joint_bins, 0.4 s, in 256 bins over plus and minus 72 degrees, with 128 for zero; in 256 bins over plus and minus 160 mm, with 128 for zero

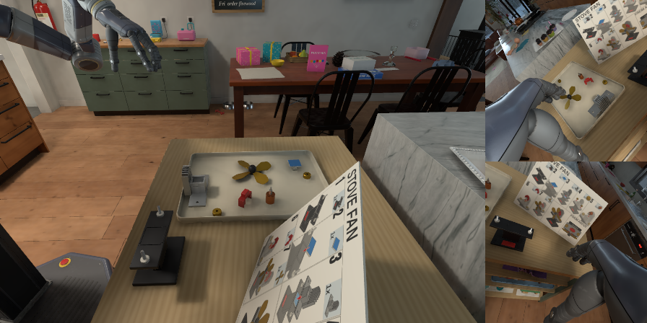R joints 64 48 -72 130 31 -98 46, 427 -211 269, 8 7 -99, 99 -13 7, 96, tips 15 -12 123, 21 106 124, 4 106 125, -13 107 122, -28 104 102. L joints 62 63 -53 114 59 -93 24, 478 255 343, 7 -9 -99, -99 13 -8, 96, tips 15 12 123, 21 -106 124, 4 -106 125, -13 -107 122, -28 -104 102. Torso joints 662. Base. Camera 884 -359 497, -15 82 -56, 98 18 -1

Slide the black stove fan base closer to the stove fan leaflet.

128 128 128 129 128 128 128 255 128 128 128 128 128 128 128 128 128 128 128 128 128 128 128 128 128 128 129 128 128 128 255 128 128 128 128 128 128 128 128 128 128 128 128 128 128 128 128 203 177 113
